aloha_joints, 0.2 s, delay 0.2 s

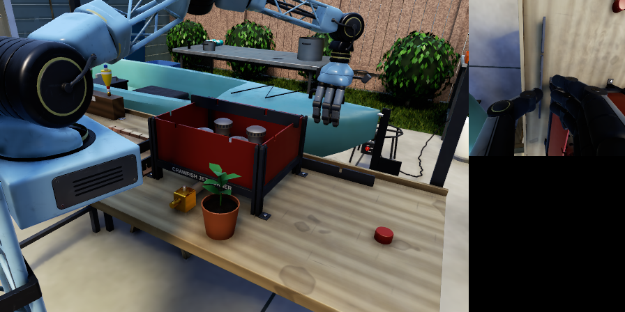R joints -21 68 -61 66 52 80 132, 871 -98 204, -12 -3 -99, -96 -25 12, 14, tips 0 -19 175, 30 17 178, 0 17 178, -30 17 178. Torso joints 668. Base. Camera -97 -614 544, 65 63 -42, 71 -71 3
[-0.373, 1.190, -1.063, 1.157, 0.908, 1.388, 2.301, 0.09, 0.000, -0.019, 0.175, 0.030, 0.017, 0.178, 0.000, 0.017, 0.178, -0.030, 0.017, 0.178, 0.668, 0.000, 0.000, 0.000]

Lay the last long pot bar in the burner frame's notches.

[-0.365, 1.288, -1.023, 1.171, 0.975, 1.286, 2.300, 0.09, 0.000, -0.019, 0.175, 0.030, 0.017, 0.178, 0.000, 0.016, 0.178, -0.030, 0.017, 0.178, 0.669, 0.000, 0.000, 0.000]
